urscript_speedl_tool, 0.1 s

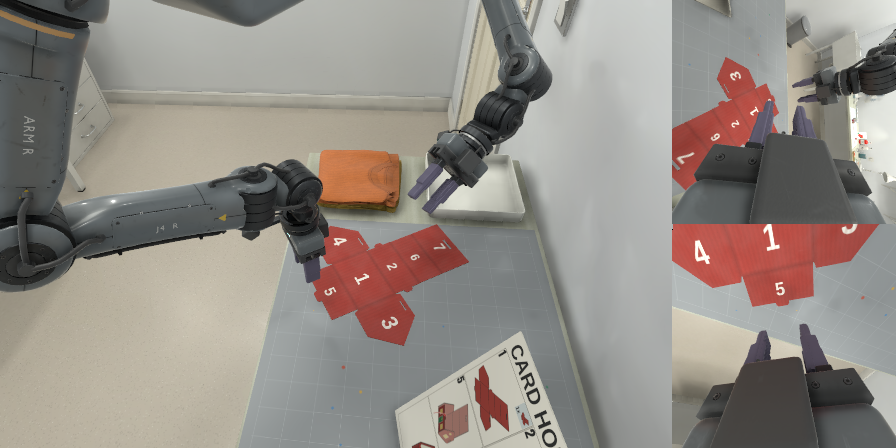R -84 661 508, 0 100 0, 43 0 -90, 44. L 139 550 569, -68 51 -52, -70 -67 26, 30. Base. Camera 781, -3 73 68, 100 4 0

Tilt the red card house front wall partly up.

speedl(in_tool([0.000, 0.005, 0.049, 0.00, 0.00, 0.00]), a=5) # right
rq_move(136) # right
speedl(in_tool([0.013, 0.014, 0.012, 0.00, 0.00, 0.00]), a=5) # left
rq_move(173) # left
set_base([0.000, 0.000, 0.00])
